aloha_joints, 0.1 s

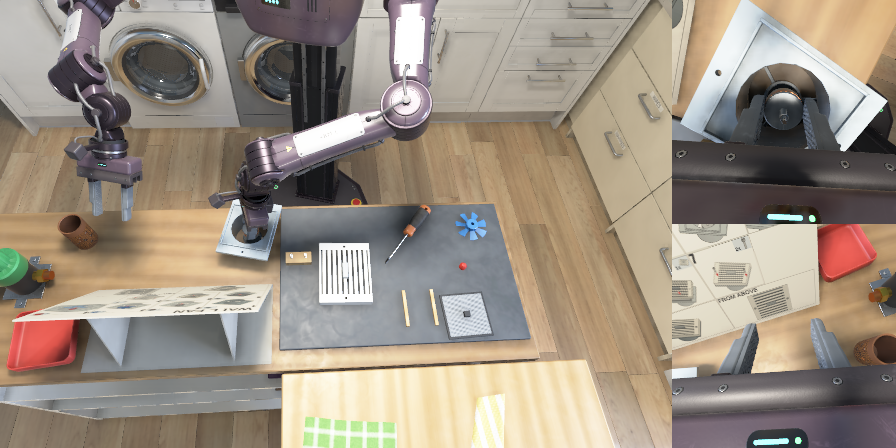R joints 28 57 -31 107 -55 -43 -83, 586 -283 226, 65 2 -76, 3 -100 0, 53. L joints 68 13 -96 78 -60 -19 -91, 478 -43 68, 11 -20 -97, -86 -50 0, 39. Torso joints 898. Base. Camera 937 237 1000, -48 -6 -87, -20 98 4
[1.182, 0.231, -1.682, 1.357, -1.041, -0.329, -1.595, 0.35, 0.492, 0.987, -0.533, 1.874, -0.964, -0.748, -1.440, 0.48, 0.898, 0.000, 0.000, 0.000]

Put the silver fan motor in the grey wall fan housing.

[1.158, 0.219, -1.702, 1.318, -0.999, -0.333, -1.626, 0.00, 0.491, 0.988, -0.533, 1.875, -0.963, -0.748, -1.440, 0.48, 0.898, 0.000, 0.000, 0.000]
